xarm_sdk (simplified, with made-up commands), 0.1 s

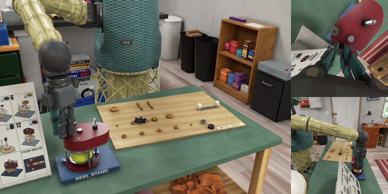R 967 -168 155, 1 1 -100, 68 73 1, 16. Camera 1755 49 631, -91 3 -42, 3 100 2
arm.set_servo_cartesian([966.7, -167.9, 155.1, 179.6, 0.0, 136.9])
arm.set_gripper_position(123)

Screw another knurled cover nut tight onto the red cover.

arm.set_servo_cartesian([966.9, -168.4, 155.0, 179.8, 0.1, 109.9])
arm.set_gripper_position(62)
